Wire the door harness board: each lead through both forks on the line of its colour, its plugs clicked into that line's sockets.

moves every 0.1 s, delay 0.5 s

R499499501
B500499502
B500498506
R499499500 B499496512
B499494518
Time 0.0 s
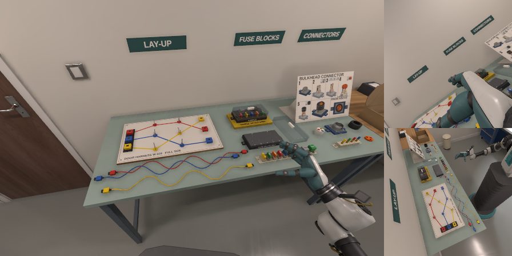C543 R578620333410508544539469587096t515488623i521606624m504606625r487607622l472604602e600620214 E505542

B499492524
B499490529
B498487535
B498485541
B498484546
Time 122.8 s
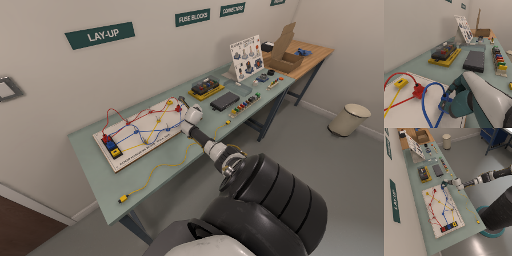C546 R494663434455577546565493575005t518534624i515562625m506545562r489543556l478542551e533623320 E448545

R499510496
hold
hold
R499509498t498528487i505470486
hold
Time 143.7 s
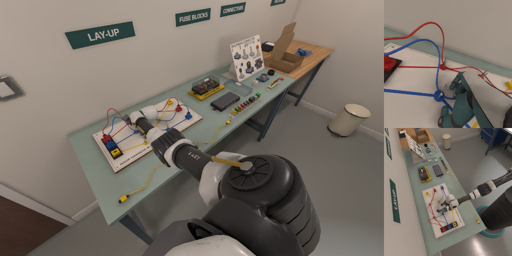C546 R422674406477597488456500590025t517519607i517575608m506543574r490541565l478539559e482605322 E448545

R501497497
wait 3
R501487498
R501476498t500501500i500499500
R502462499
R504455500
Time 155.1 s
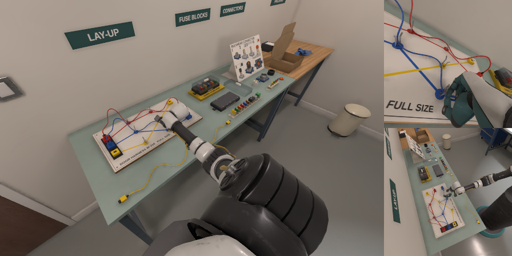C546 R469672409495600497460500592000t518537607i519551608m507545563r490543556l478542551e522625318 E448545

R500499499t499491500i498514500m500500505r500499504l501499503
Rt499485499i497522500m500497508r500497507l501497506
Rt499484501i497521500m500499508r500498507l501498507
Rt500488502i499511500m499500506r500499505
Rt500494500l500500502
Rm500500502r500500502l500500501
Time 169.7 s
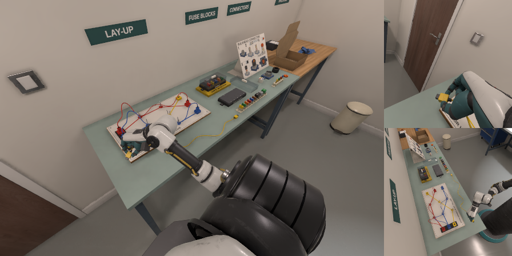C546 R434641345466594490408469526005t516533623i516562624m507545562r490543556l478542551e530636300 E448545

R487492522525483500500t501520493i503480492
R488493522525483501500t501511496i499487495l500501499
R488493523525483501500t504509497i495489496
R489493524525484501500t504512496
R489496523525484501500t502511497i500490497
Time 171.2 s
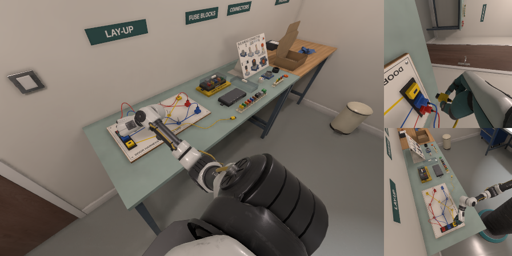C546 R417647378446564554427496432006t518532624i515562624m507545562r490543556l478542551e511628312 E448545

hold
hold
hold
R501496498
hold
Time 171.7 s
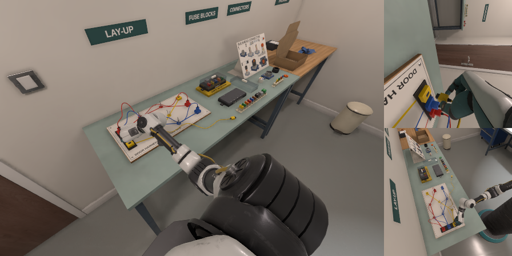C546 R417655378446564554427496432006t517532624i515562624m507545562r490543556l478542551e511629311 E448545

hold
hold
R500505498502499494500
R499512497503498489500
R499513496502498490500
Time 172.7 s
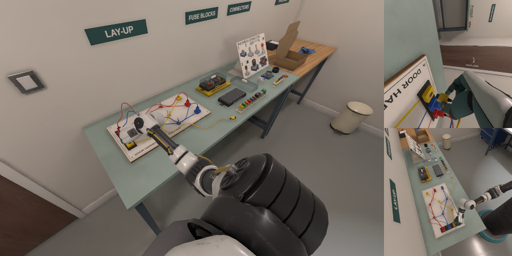C546 R417658378451568555428504430006t517532624i515562624m507545562r490543556l478542551e508629310 E448545

R500502499499504500500t500514495i502486495
R499502499500508500500t501517494i503483494
R499502498500511500500t502520493i504480493
R500502497500511500500t502522492i504478491
R501502498499508500500t503525490i504475489
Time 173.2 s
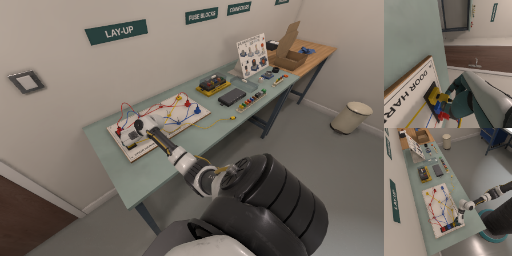C546 R417662378451568554428503431006t516532624i515562624m507545562r490543556l478542551e507629310 E448545

Rt504526489i504473488
R502503500500497500500
R502503501500493500500
R502503501
hold
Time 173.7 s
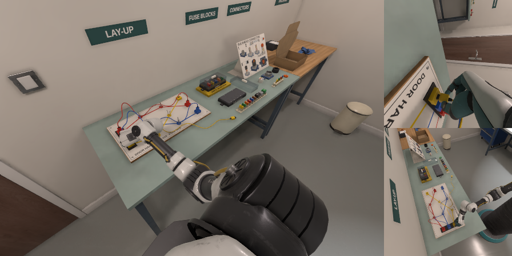C546 R417662378458568560419502441005t514533623i516562624m507545562r490543556l478542551e507632306 E448545

hold
R502505500499500500500
R503506500498501501500
R503508500
R503508501499502500500
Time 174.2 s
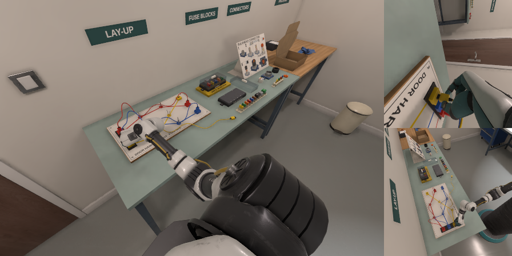C546 R417663378455568558422501438005t514534623i516562624m507545562r490543556l478542551e507631307 E448545

hold
R502507500499501499500t506525489i505474488
hold
hold
hold
R500502499503494495500t506521491i505476490
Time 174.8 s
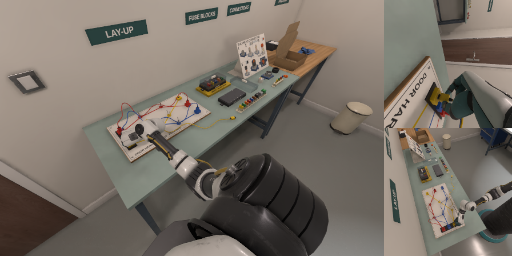C546 R417663379454568557421498439005t514534623i516563624m507545562r490543556l478542551e508631308 E448545

R499498498505488492500t506517494i504480493
R498497499504490493500t504513496i500482494
R500499499501495496500t501511497i494483494
R499498499495499494500t502510497i498486495
R498496499489500490500t503512496i500488496
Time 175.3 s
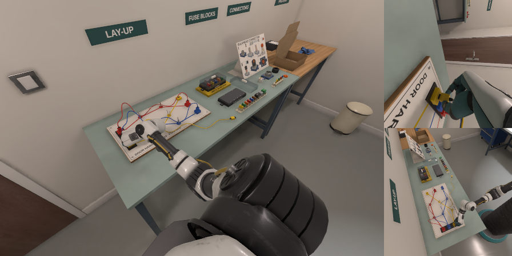C546 R418663379454568557421497439004t514535623i515563624m507545562r490543556l478542551e509631308 E448545

R497496500486500488500t503509497i501492498
R497496501485500487500t502505499i500497499
R498496501486500487500t501503499i500498499m500500501l501500500
R498496501486500487500r500500501l501500501
R498496501486500487500m500500502
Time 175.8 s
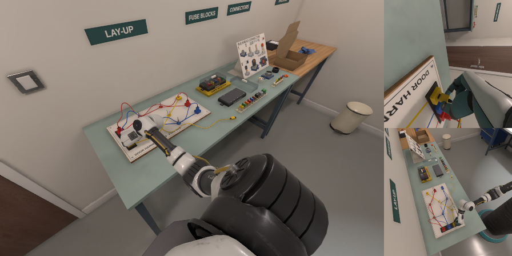C546 R417663378454571553429506430006t516532624i515562624m507545562r490543556l478542551e505629310 E448545

R498496500486500488500i500497500r500499502l501499502
R499496499491500492500t500505499i501496499
R500497498t500506499i501494499
Rt500505499i501496499r500501499l500501499
Rt499503499i500497499l500501500
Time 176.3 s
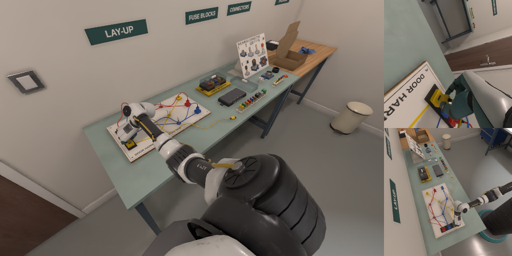C546 R417663378472590534430505429008t517531624i515563624m507545563r490543556l478542551e492617317 E448545

Rm500499501r500500501
Rt498504499l500499501
Rt499506499i501495499m500500502
Rt500511497i502490497m500500501
Rt500515495i502486496m500500499r500500499l500501499
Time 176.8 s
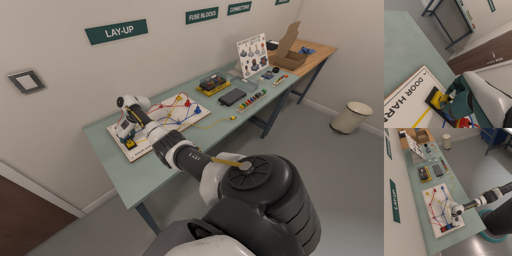C546 R417663378483596521430503428007t517531624i516563625m507545564r490542558l479541553e484607322 E448545

Rm500501498r500500498
Rr499501498l500501498
Rt501514495i503486495m500501498
Rr500501499
Ri502485495
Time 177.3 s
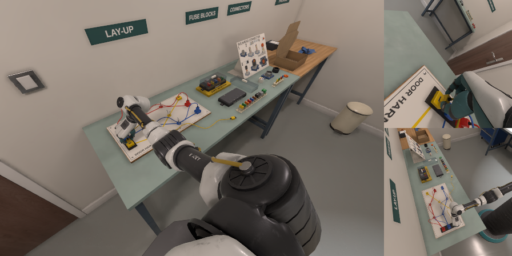C546 R417663378483596521430503428006t516532624i516563625m507544566r490542559l478540553e483607322 E448545

hold
hold
hold
hold
R501501499
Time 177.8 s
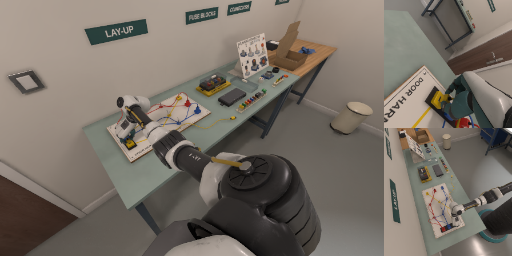C546 R417663378483596521430503428006t516533623i516563625m507545563r490543557l478542551e483607322 E448545

R502504499
R502507499
R503510499t501518494i503482494
R503512499t502521493i504479492
R504514499t502524491i504475490
Rt503527489i505472488
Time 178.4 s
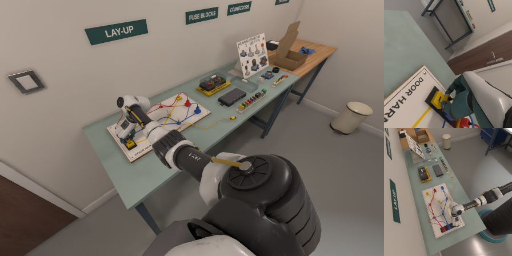C546 R417663378482596522430503428006t516533623i515562625m507545563r490543556l478542551e483607322 E448545

Rt503530487i500469485
Rt505526487i498486492
Ri502486492
Rt508525488i502485492
R494500497t509526488i503484491
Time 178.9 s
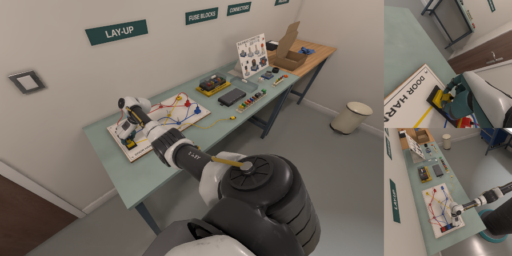C546 R417666380482596522430503429000t515537622i525554623m507545563r490543556l478542551e482605323 E448545

R494500498
R493501499t510528486i503484490
R492501500
R491500500
hold
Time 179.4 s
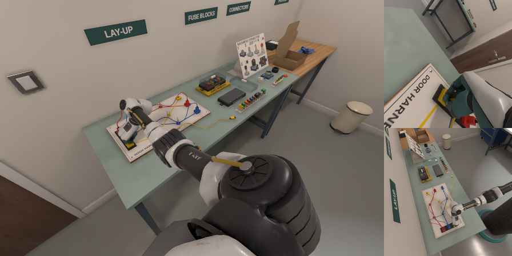C546 R418667379483596522430504429000t509542621i519544619m507545563r490544556l478542551e482606323 E448545

hold
R492501499
R494501497
R495501496
R495501495
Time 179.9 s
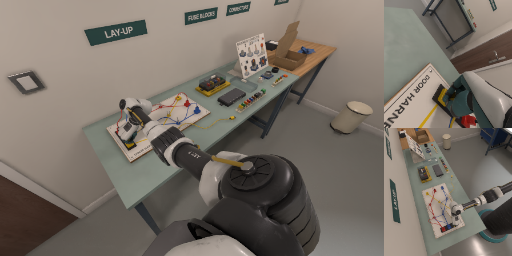C546 R418667380483596521430504429000t509543621i519543619m507545563r490544556l478542551e481604324 E448545

R495501495
R496501495t510529486i503484490
hold
hold
R494501495i503484489
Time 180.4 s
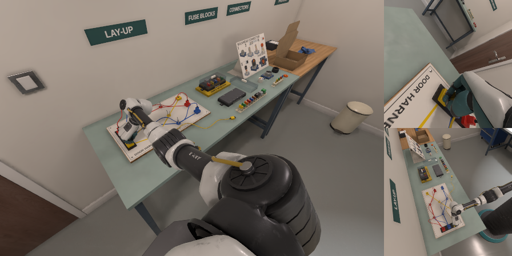C546 R419667379483596522430504429000t509543621i519543619m507545563r490544556l478542551e482606323 E448545

R493501496t510529485
hold
R494501496
hold
hold
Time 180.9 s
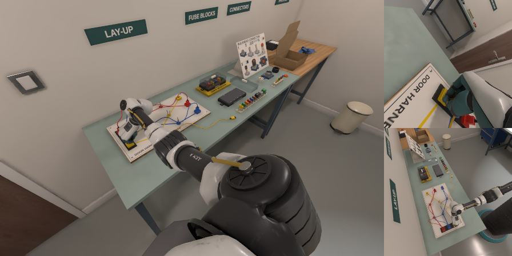C546 R419667379483596522430504429000t509543621i519542619m507545563r490544556l478542551e483607322 E448545

R499499499500500500500i503484490
hold
hold
hold
Rt510528486
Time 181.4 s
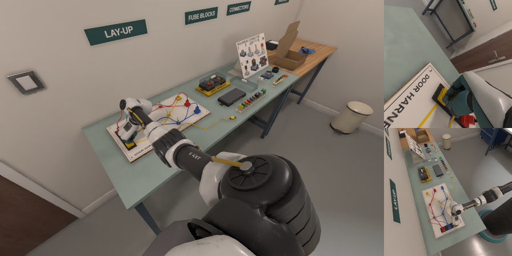C546 R418667380483596522430504429000t509543621i519542619m507545563r490544556l478542551e482606323 E448545

Ri503485490
hold
R495498494
R492497491499499501500i502490493
R491496489
R489496488
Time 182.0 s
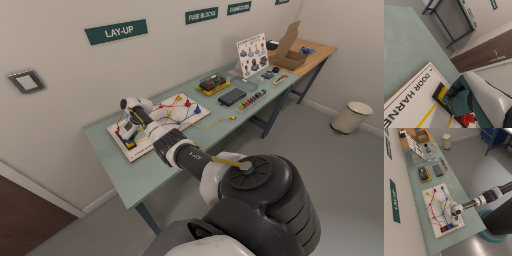C546 R419667380484596522430504429000t509545621i519540619m507545563r490544556l478542551e483606323 E448545

R490497488
Rt510527485
R493500491
hold
hold
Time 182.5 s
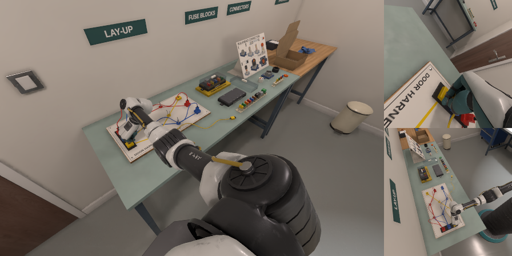C546 R419666380484596522430505429000t509547621i520535616m507545563r490544557l478542551e483606322 E448545

hold
hold
hold
hold
hold
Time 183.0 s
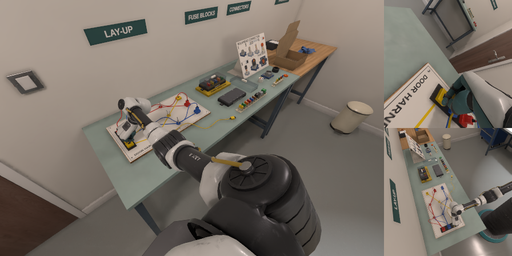C546 R418665379484596523430505429000t509546621i520534616m507546563r490544557l478542551e482607322 E448545

Rt509524488i501494497
Rt509519491i501499499m500499500r500499500
Rt508509497i500502502m500499501l501500501
Ri500501501m500499502r500499501l501499502
Ri500499500m500499502r500499502
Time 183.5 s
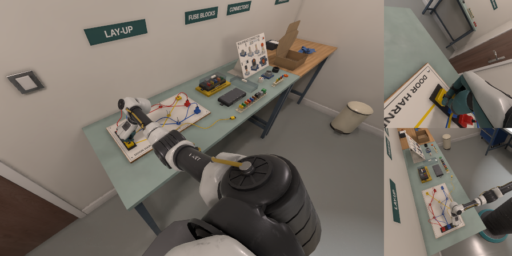C546 R418665379484596523430505429000t509546621i520534616m507546563r490544557l478542551e482607322 E448545

R502500498t507509496i500497498
Rt507510496i500496498
Rt508510495i501495497
Rt508511494i501494496
Rt508512494i501493496r500500499
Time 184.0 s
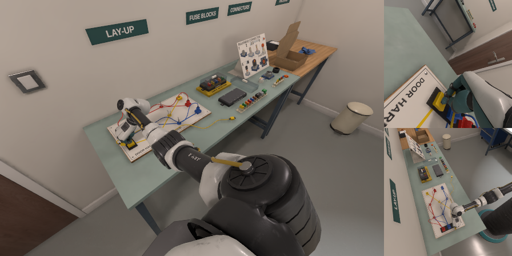C546 R417666378483596522430504429000t510553619i520538619m507545564r490543557l478541552e483607322 E448545

R503498496501500501500t508505498i500501500m500500502r500500501l500500501
R505495493503500502500t506486504i497519506m500498504r500499504l501499504
R509491488505500504500t506470506i496534508m499499508l500499503
R511485485507500506500t506468505i496535507
R513480481509500508500m500501506r500500502l500500502
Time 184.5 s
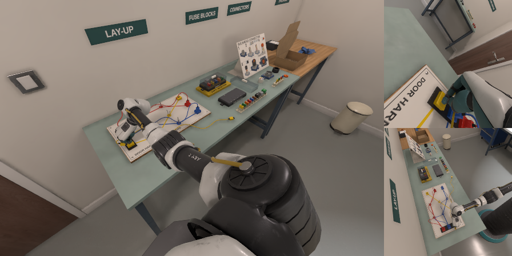C546 R417666378482596522430503429000t509553619i519537618m507545564r490542559l478541553e483607322 E448545

R511474478511500509500t502489501m500500502
R509471476512500510500m500500502r500500502
R507473478511500509500r500500502l500500502
R505479483508499507500
R502488491r500499501
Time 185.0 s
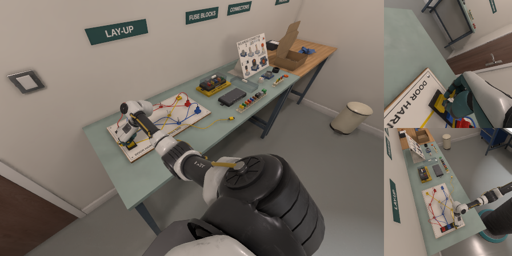C546 R420663374478594527430504429008t513531623i516564625m506543571r490541562l478540556e492618317 E448545

R500494497502500501500r500499501
hold
hold
hold
hold
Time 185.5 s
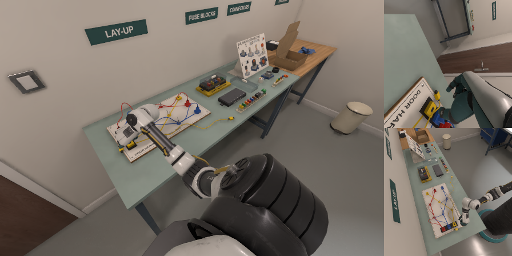C546 R423651365464583543429506430024t515519624i515574625m506543575r490541565l478540559e506630308 E448545

R493501500498504497500t500501500
R485505502496508492500t501510499i501492499m500500499r500500499l501500499
R474509504493514487500t500503500i500497500r499500500l501499500
R467512504491517483500t501512497i501489498m500500499r500500499l500500499
R465512504491518482500t499497500i499501500m500500501r500500501l500500501
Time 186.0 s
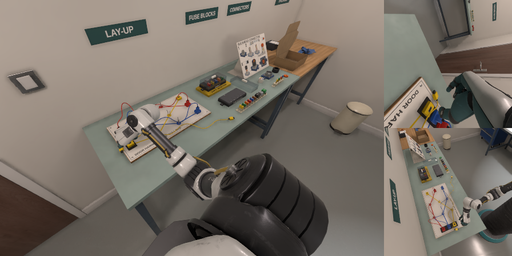C546 R423650365464582544429507430024t515519624i515574625m506543575r490540566l478540559e507630307 E448545

R468511504492517483500i499503501m500500501
R473509504493516485500
R478507504494513488500
R485504502496509492500
R494501500499504496500
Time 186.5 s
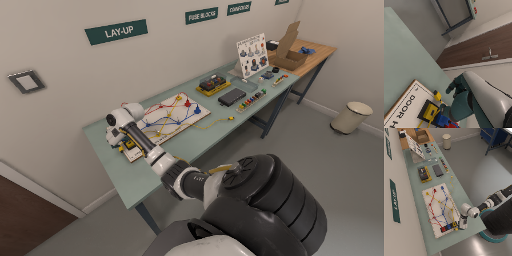C546 R414655367488591540419514444011t516529623i516566624m506543574r490540565l479539559e490625306 E448545

hold
hold
hold
hold
hold
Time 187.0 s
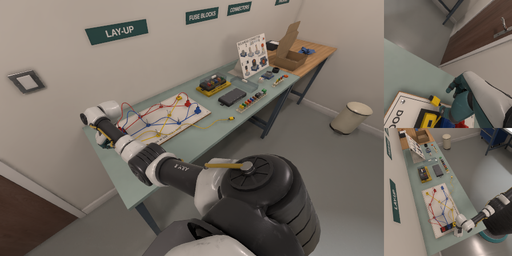C546 R404660369516594529413527460020t515522624i515571626m506543575r490540566l479539560e469607309 E448545

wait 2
R502503499t500504500i500495499
R504509499500501500500t502515497i502484496m500500497r500501498l500500498
R506516499t501506499i501493499m500500499r500500499l500500499
R506519500501502500500t501515496i502486496m500500498r500500498l500500498
R506518501t499493502i498508502m500500502r500500501l500500501
R505514502
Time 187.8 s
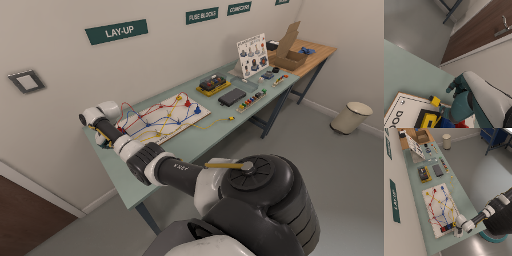C546 R404660369516594529413528460020t515522624i515571626m506543575r490540566l479539560e469606308 E448545

R503508502
R503505502t500494501
hold
R501503500i500501500
hold
